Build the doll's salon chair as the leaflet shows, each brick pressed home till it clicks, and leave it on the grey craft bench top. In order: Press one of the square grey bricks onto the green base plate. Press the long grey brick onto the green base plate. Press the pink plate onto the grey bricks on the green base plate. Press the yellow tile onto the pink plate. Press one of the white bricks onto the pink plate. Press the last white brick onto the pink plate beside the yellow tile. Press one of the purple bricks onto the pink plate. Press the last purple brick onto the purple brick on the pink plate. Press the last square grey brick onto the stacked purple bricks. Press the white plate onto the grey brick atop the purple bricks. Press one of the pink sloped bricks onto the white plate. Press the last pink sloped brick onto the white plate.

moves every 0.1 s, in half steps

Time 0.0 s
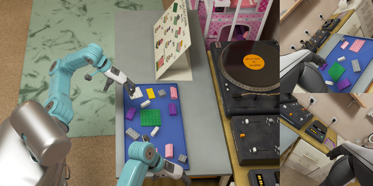C551 R534810402500600500598500483096t515488623i521606624m504606625e476781343 L483819512500600500402500517096t515512623i521394624m504394625e416822543

hold
B498504500
B493516500
B487530499
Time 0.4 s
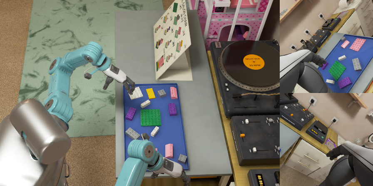C551 R533810406500600500598500483096t515488623i521606624m504606625e476781346 L482819516500600500402500517096t515512623i521394624m504394625e416822546

B482542499
B480547499
B480547499
B483540499
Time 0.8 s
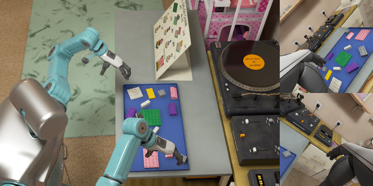C551 R527810428500600500598500482096t515488623i521606624m504606625e471781366 L477819538500600500402500518096t515512623i521394624m504394625e411822566

B488529499
B494514500
hold
hold
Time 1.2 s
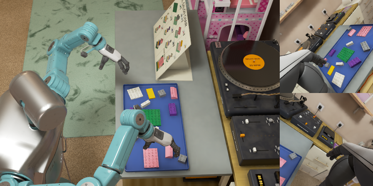C551 R526810433500600500598500482096t515488623i521606624m504606625e469781375 L476819543500600500402500518096t515512623i521394624m504394625e409822575

hold
hold
hold
hold
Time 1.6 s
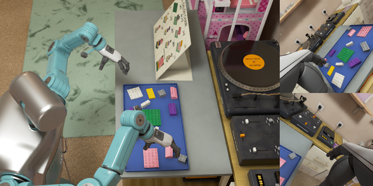C551 R526810433500600500598500482096t515488623i521606624m504606625e469781375 L476819543500600500402500518096t515512623i521394624m504394625e409822574

R495500488 L515510501500496500500t500499500i500501500m500501500
R487500473 L532522503500490500500t500494501i500506501m500507500
R475500449 L555538506500484500500t500489501i500512501m500512500
R465500430 L577550509500478500500t500485501i500514501m500512500
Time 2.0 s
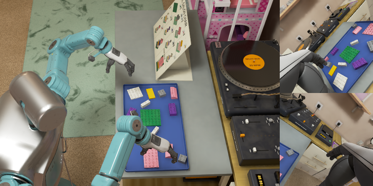C551 R522810426500600500598500482096t515488623i521606624m504606625e468781368 L485825544500600500400500509086t515504624i521403625m504402625e410821575

R461500416 L588558508500474500500t500487500i500512500m500512500
R460500413 L593560508501472498500t500488500i500511500m500512500
R459500411 L594562511501472498500t500488500i500511500m500512500
R458500412 L594562511501472498500t500488500i500512500m500512500
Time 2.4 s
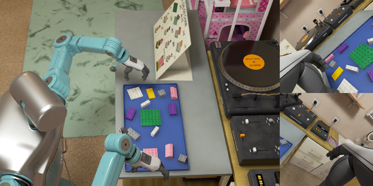C551 R515810410501600500598499482096t515488623i521606624m504606625e462783349 L502836546499600500400499492061t515491624i521416626m504415625e418815576

R459500415 L594562511501472498500t500495500i500505500m500505500
R462500421 L595562509501472498500t500497500i500505500m500505500
R471500439 L595562509501472498500t500502500i500501500m500501500
R482500461 L592560510501474498500t500493499i500506499m500503499
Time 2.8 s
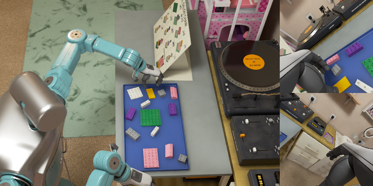C551 R507810392501600500598499482096t515488623i521606624m504606625e452786335 L524851548499600500405499470047t515485624i521423626m504422625e433807576

R493500483 L579552510501478498500t500499500i500501500m500502500
R497500496 L562544507499482497500t500495500i500504500m500502500
L534534504499488497500t500501500i500498500
L512526502
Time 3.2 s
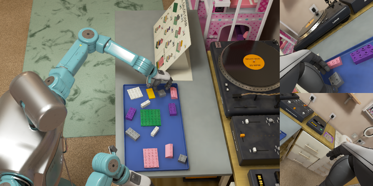C551 R506810391500600500598500482096t515488623i521606624m504606625e451786333 L534859550499600500408499460041t515481624i521426625m504424625e446801572

L504514502
hold
hold
hold
L500510500
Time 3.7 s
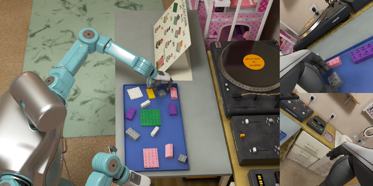C551 R506810391500600500598500482096t515488623i521606624m504606625e451786333 L535861550500600500409500460043t515483624i521424625m504424625e446801572

L500518500
L500524500
L500522500
hold
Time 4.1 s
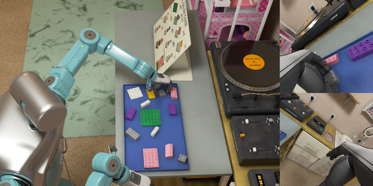C551 R506810391500600500598500482096t515488623i521606624m504606625e451786333 L535865550500600500408500460043t515483624i521424625m504424625e447801571

L500504500
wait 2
Lt500495500i500505500m500505500
Lt500489500i500511500m500511500
Lt500492500i500508500m500508500
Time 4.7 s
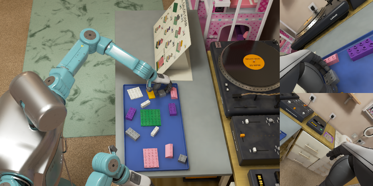C551 R506810391500600500598500482096t515488623i521606624m504606625e451786333 L535866550500600500409500460035t515479624i521428625m504428625e447801571

Lt500491499i500505499m500502499
Lt502478493i499512496m500505497
L500498500t503465486i499521492m500510495
L500486500t504465485i499523492m500513496
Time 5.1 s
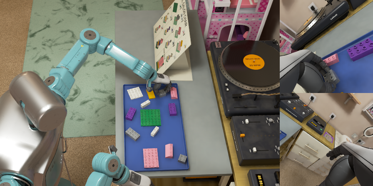C551 R506810391500600500598500482096t515488623i521606624m504606625e451786333 L535865550500600500409500460026t515472623i521432625m504431624e447801571

L498472499t504466485i500525491m500514495
L497460494500502500500m501514496
L492454485500504500500i499525491
L482468461500512500500t504466486i498523492
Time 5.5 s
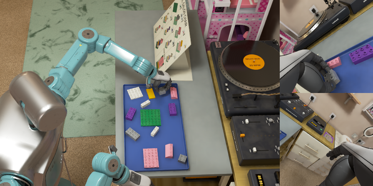C551 R506810391500600500598500482096t515488623i521606624m504606625e451786333 L534859549500600500408500460025t515472623i523433625m504432625e446801572

L469486439500518500500t503468487i498522492m500513495
L461498423500522500500t503470489i499521493m500511496
L456500416500526500500t503473490i499519494
L454500411499528502500t503474491i499518494m500510496
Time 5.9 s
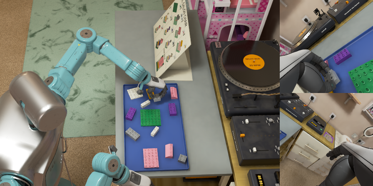C551 R506810391500600500598500482096t515488623i521606624m504606625e451786333 L526856533501600500403501476025t515473624i521432625m504432625e444801573

L454500411499526502500t503475492i499517495
L459502420499524502500t502476492i499516495m500509497
L466504432500520500500
L478514457500514500500
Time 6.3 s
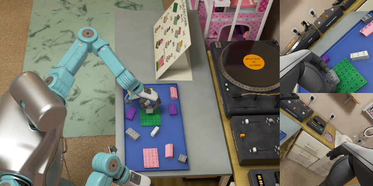C551 R506810391500600500598500482096t515488623i521606624m504606625e451786333 L517856516500600501400500493026t515473624i521433625m504432625e447799571

L487524477t503474491i499517495m500509497
L496526491t503472490i499518494m500510497
L499522497499502502500t503471489m500510496
L500514500i500519493
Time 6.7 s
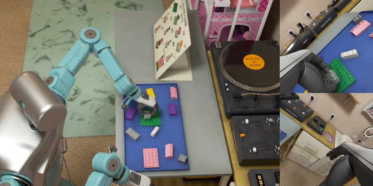C551 R506810391500600500598500482096t515488623i521606624m504606625e451786333 L516861513500600501400500496026t516473624i520432625m504432625e449799571

Li500519494
hold
hold
L503502504496502498500
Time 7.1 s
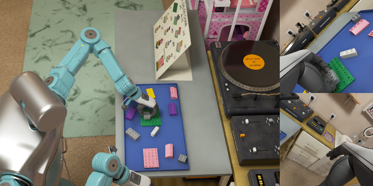C551 R506810391500600500598500482096t515488623i521606624m504606625e451786333 L516862513499600500400499497025t516473624i521433625m504432625e449799571

L504504505495504497500
L503508504
L500510500t503472490
hold
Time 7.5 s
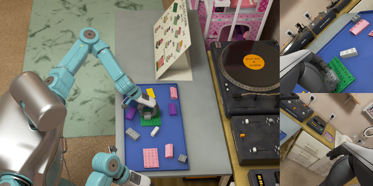C551 R506810391500600500598500482096t515488623i521606624m504606625e451786333 L516863514501600498400501498025t516473624i521433625m504432625e447801571

hold
L500500500
L498498499500498500500
hold
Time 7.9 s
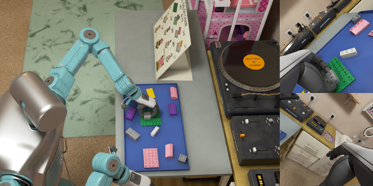C551 R506810391500600500598500482096t515488623i521606624m504606625e451786333 L516863514501600498400501498026t516473624i521433625m504432625e447801571

L501502498
hold
L504502502
L501502503t502473490i499518494m501509497
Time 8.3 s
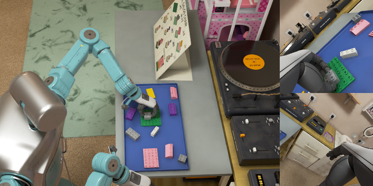C551 R506810391500600500598500482096t515488623i521606624m504606625e451786333 L517863514501600498400501498025t516473624i521433625m504432625e447800571

L497502501
L496502498
L500502496
L501502498
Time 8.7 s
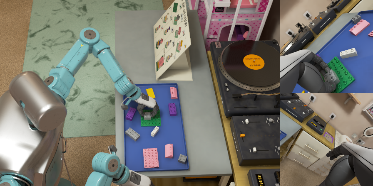C551 R506810391500600500598500482096t515488623i521606624m504606625e451786333 L516863513501600498400501498026t515473624i521433625m505432625e448800571

hold
L501504503
hold
hold
L500508500t503468487i499521492m500511496
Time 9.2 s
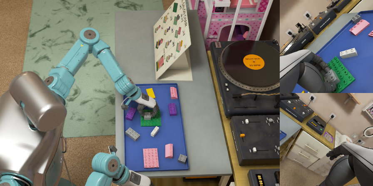C551 R506810391500600500598500482096t515488623i521606624m504606625e451786333 L516863513501600498400501498026t515473624i521433625m505432625e447800571

L499512502t504465485i499523491m500512496
L499516502t504464485
L499520502
L500520500
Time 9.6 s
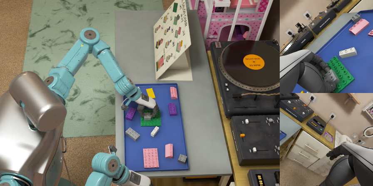C551 R506810391500600500598500482096t515488623i521606624m504606625e451786333 L516864513501600498400501498025t515473624i521433625m505433625e448800571

L499522502
L499524502
hold
hold
L499508502
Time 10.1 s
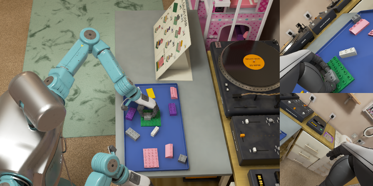C551 R505810391500600500598500482096t515488623i521606624m504606625e451786333 L516865513502600498400502498025t515473624i521433624m505433624e448800571

L499492502
L499464502
L499440506
L493448526500498500500
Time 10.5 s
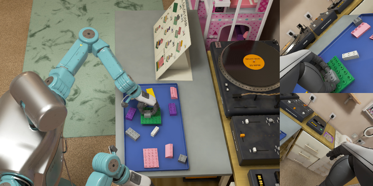C551 R506810391500600500598500482096t515488623i521606624m504606625e451786333 L516858514501600498400501498025t515473624i521433625m505432625e446800572

L488470548500494500500
L484488573500490500500
L479496591500488500500
L475500600500488500500
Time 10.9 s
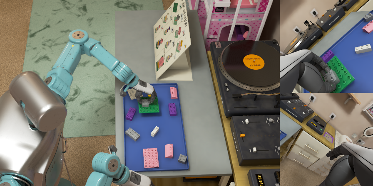C551 R506810391500600500598500482096t515488623i521606624m504606625e451786333 L513854528501600498400501491025t515473624i521433625m505432625e433809576

L475500600502488501500e420554506
L477500601502488501500e430542500
L477502601502488501500e437534496
L477500601501488498500
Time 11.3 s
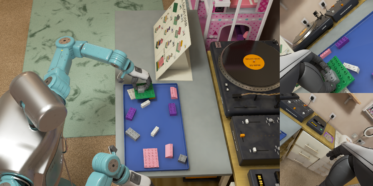C551 R506810391500600500598500482096t515488623i521606624m504606625e451786333 L508854549501600498401501483025t515473624i521433625m505432625e417819576

L476500598500488500500
L476500598502488501500
L476500598502488501500
L478502593500488500500
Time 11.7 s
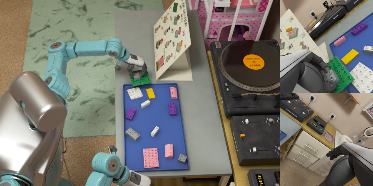C551 R506810391500600500598500482096t515488623i521606624m504606625e451786333 L502854570501600498403501474025t515473624i521433625m505432625e408825574

L481506578500490500500
L488524553e484504496
L492540528503496499500e484502496
L497544510
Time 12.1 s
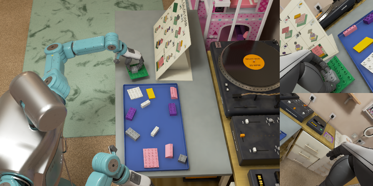C551 R506810391500600500598500482096t515488623i521606624m504606625e451786333 L499859583501600498405501470025t515473624i521433625m505432625e405826572

L499538502
L500526500500500500500
L501516498
L501510498
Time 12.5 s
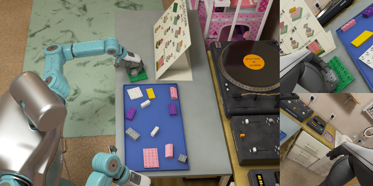C551 R506810391500600500598500482096t515488623i521606624m504606625e451786333 L499865583501600499405501469025t515473624i521433625m505432625e404827572

L500506500
hold
L500502500
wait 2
Lt502481494i499512497m500507498
L500500500t500501500i500501500m500501500
Li500499500m500499500
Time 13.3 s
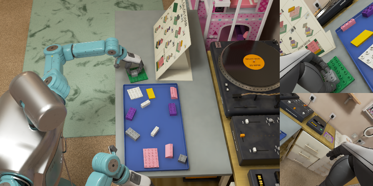C551 R506810391500600500598500482096t515488623i521606624m504606625e451786333 L499865583501600499405501469027t515474624i521432625m505432625e404827572

Lt500501500i500499500m500498500
L500500500t500501500i500498500m500497500
Lt500502500i500497500m500497500
L500496500t500503500i500496500m500497500
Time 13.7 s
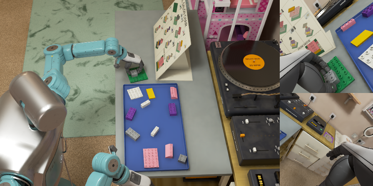C551 R506810391500600500598500482096t515488623i521606624m504606625e451786333 L499865583501600499405501469032t515476624i521430625m505429625e404827572

L500492500i500498500m500499500
L500486500t500503500
L500482500
L500482500t500501500m500499500
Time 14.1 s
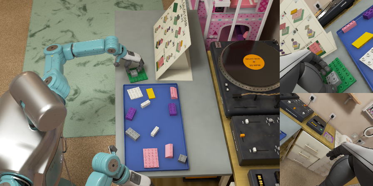C551 R506810391500600500598500482096t515488623i521606624m504606625e451786333 L499862583501600499405501469037t515480624i521428625m504428625e404827572

L500484500
hold
L500496500
Li500499500
hold
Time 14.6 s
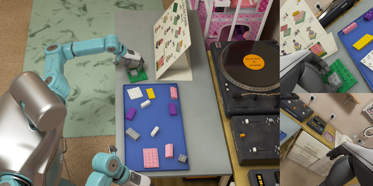C551 R506810391500600500598500482096t515488623i521606624m504606625e451786333 L499860583501600499405501469038t515480624i521427625m504427625e404827572

hold
Lt500503501i499495501m500504498
Lt500513502i498485502m500517487
Lt501524501i496477501m501529467
Lt501527499i495473498m501524458
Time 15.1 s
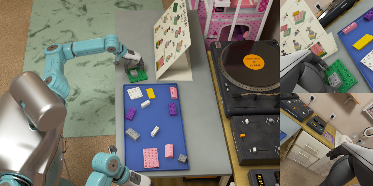C551 R506810391500600500598500482096t515488623i521606624m504606625e451786333 L499860583501600499405501469051t515496626i518409627m505450604e404827572

Lt501521497i496481497m502512463
hold
hold
Lm500500497
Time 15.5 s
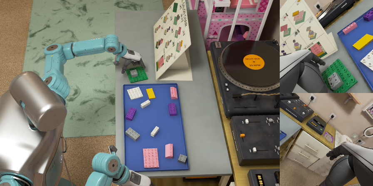C551 R506810391500600500598500482096t515488623i521606624m504606625e451786333 L499860583501600499405501469070t516512623i515396624m506456575e404827572

Lt500496501i500502501
L500498496500502500500t500489501i500507501
L501494489500504500500t500485501i500512501
L500494466500510500500t500486496i500512498
L501496437500518500500t499488491i499511493
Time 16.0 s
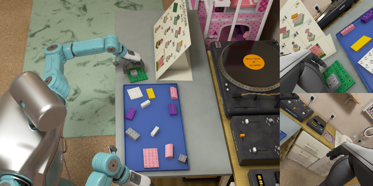C551 R506810391500600500598500482096t515488623i521606624m504606625e451786333 L499860579501600499404501473050t516497624i515408625m506456574e404827572

L500500414500526500500t500490487i500511485
L499500402500532500500t500498495i500505492e501494503
L499502398500532500500t500497493i500503492
L500502396500532500500t500497496i500502499
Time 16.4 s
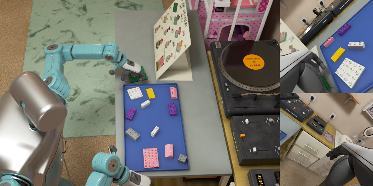C551 R506810391500600500598500482096t515488623i521606624m504606625e451786333 L499860560501600499400501494037t516489614i515418614m506456574e405826572

L501500394500534500500t500498496i500500499
L500500396500534500500t499500499i500500499
L500500396499532502500t500501499i500500498
L500500396499532502500e545470513
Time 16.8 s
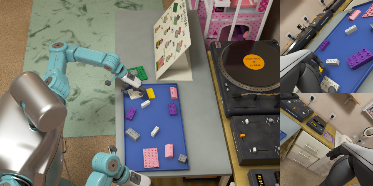C551 R506810391500600500598500482096t515488623i521606624m504606625e451786333 L499860540501600500401501515034t515487610i515419612m506456574e411824574

L498500395500532500500t500500499e553462512
L498502395500534500500
L500502396500534500500
L500500396497532501500
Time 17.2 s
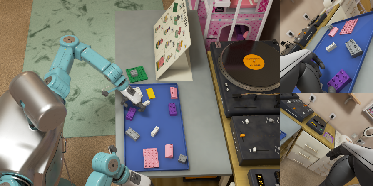C551 R506810391500600500598500482096t515488623i521606624m504606625e451786333 L499860515500600501409500541034t515487609i515419611m506456574e425815576

L500500396497532501500
L500500396500532500500
L500502410500528500500
L500504430500522500500
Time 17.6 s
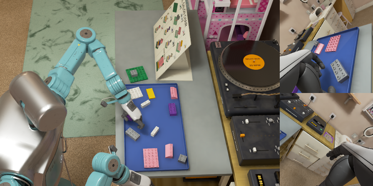C551 R506810391500600500598500482096t515488623i521606624m504606625e451786333 L499860494500600501420500560034t515487609i515419611m506456574e445800572

L500510457497514501500
L500516482
L499514497e501508498
Le497508501
